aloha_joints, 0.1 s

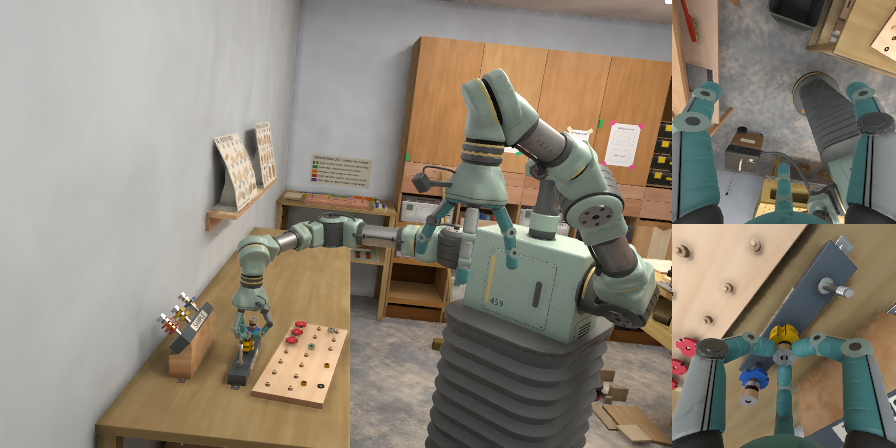R joints 82 72 -89 77 -122 99 -164, 464 -558 80, 0 0 -100, 76 -65 0, 21, tips 0 -18 133, 16 9 133, -17 10 133. L joints 132 0 -126 26 -103 151 -130, 562 113 504, 0 0 -100, 0 -100 0, 142, tips 0 82 147, 71 -41 147, -71 -41 147. Torso joints 412. Base. Camera 1254 514 711, -69 -69 -22, -72 69 10
[2.307, 0.004, -2.203, 0.461, -1.806, 2.631, -2.260, 1.00, 0.000, 0.082, 0.147, 0.071, -0.041, 0.147, -0.071, -0.041, 0.147, 1.425, 1.250, -1.554, 1.351, -2.123, 1.727, -2.865, 0.15, 0.000, -0.018, 0.133, 0.016, 0.009, 0.133, -0.017, 0.010, 0.133, 0.412, 0.000, 0.000, 0.000]

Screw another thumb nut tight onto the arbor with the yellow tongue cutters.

[2.307, 0.004, -2.202, 0.462, -1.806, 2.631, -2.260, 1.00, 0.000, 0.082, 0.147, 0.071, -0.041, 0.147, -0.071, -0.041, 0.147, 1.424, 1.250, -1.554, 1.350, -2.122, 1.727, -2.865, 0.12, 0.000, -0.016, 0.131, 0.013, 0.007, 0.131, -0.013, 0.007, 0.131, 0.412, 0.000, 0.000, 0.000]
